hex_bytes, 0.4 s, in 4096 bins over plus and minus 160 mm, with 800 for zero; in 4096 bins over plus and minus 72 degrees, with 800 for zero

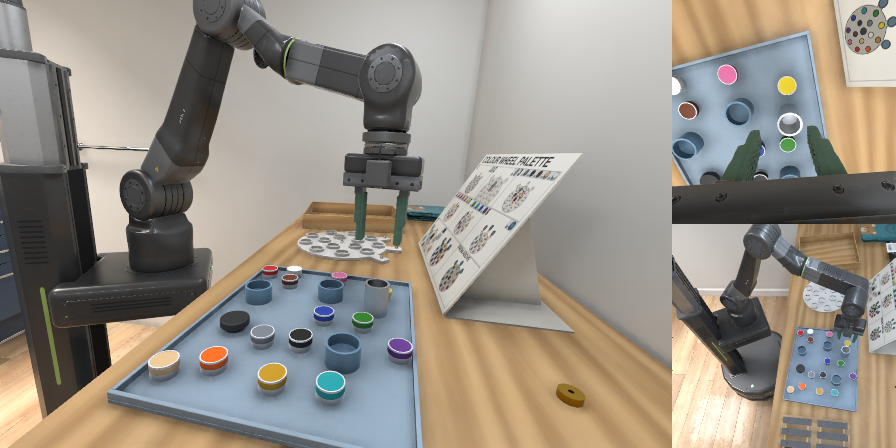R 72 119 463, 0 100 0, 94 0 -35, 48. Camera 249, 1 22 97, 100 -5 0

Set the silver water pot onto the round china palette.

77484E8B280180A7C58F9
